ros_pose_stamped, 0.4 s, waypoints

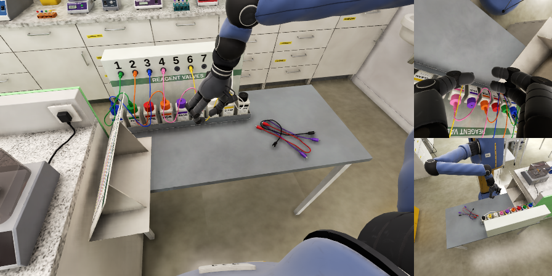R 623 -146 1017, 6 25 -97, -36 91 21, 30, tips 0 -27 159, 15 25 160, -15 25 160. Base. Camera 130 -25 1506, 62 -16 -77, -25 -97 0
pose: {position: {x: 0.6227, y: -0.1457, z: 1.0172}, orientation: {x: -0.180, y: 0.975, z: 0.117, w: 0.053}}
gripper: {position: 0.0298}
thumb: {thumb_x: 0.0000, thumb_y: -0.0272, thumb_z: 0.1587}
index: {index_x: 0.0152, index_y: 0.0251, index_z: 0.1603}
middle: {middle_x: -0.0152, middle_y: 0.0252, middle_z: 0.1599}
base: {forward: 0.0000, left: 0.0000, turn_left: 0.000}

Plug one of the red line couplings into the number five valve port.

pose: {position: {x: 0.6495, y: -0.2796, z: 0.9618}, orientation: {x: -0.297, y: 0.953, z: 0.045, w: 0.036}}
gripper: {position: 0.0296}
thumb: {thumb_x: 0.0000, thumb_y: -0.0267, thumb_z: 0.1585}
index: {index_x: 0.0152, index_y: 0.0252, index_z: 0.1604}
middle: {middle_x: -0.0152, middle_y: 0.0253, middle_z: 0.1600}
